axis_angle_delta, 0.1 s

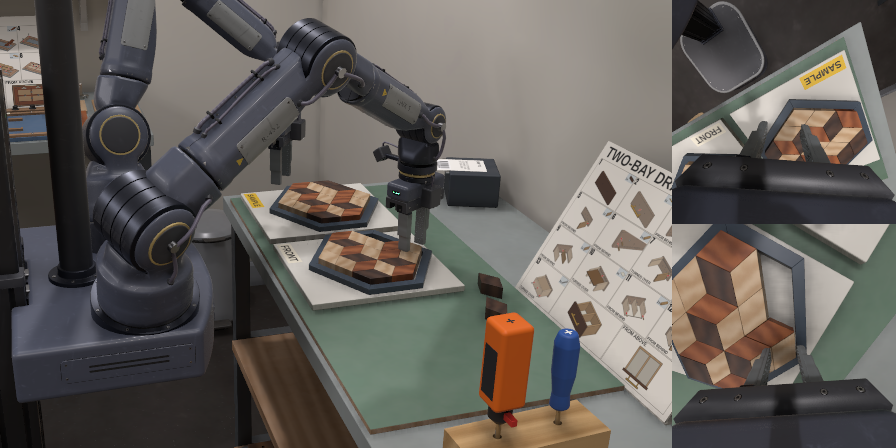R 559 9 58, 0 0 -100, 87 49 0, 37. L 383 268 114, -1 0 -100, 56 83 0, 46. Base. Camera -65 -1374 707, 30 87 -38, 95 -32 3

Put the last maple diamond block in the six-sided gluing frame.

right position: 0.0 0.0 0.0; gripper: 4.6
base: 0.0 0.0 0.0
